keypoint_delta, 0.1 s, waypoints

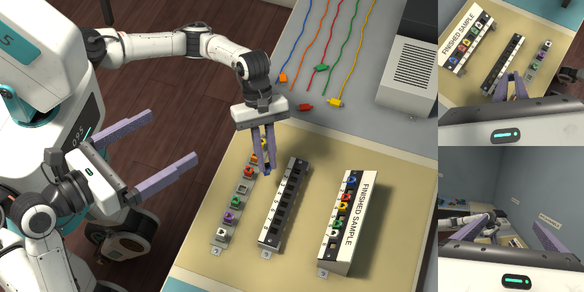R -109 855 594, 79 7 61, 62 -14 -78, 128. L 91 1228 772, 14 87 -47, -96 0 -28, 17. Camera 1329, -2 83 56, 100 2 0

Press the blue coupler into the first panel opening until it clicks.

R500500500 L511498501544500512508500511
